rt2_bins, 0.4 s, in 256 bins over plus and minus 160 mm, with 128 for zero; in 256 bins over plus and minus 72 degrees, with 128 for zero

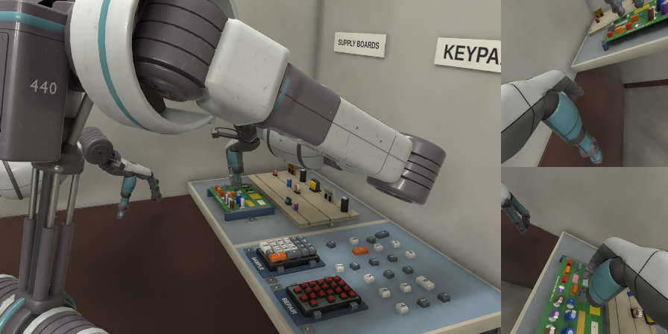R 583 91 70, 0 3 -100, 71 71 2, 10, tips 21 37 153, 23 80 155, 9 55 86. L 425 338 -13, 5 2 -100, -100 2 -5, 119, tips 21 14 152, 30 -130 154, 6 -130 154. Base. Camera -410 -621 528, 79 52 -32, 56 -83 2

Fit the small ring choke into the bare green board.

0 210 131 142 135 134 67 233 128 127 128 128 128 128 128 130 131 128 128 128 128 128 128 0 128 128 128 128 128 128 128 128 128 128 128 128
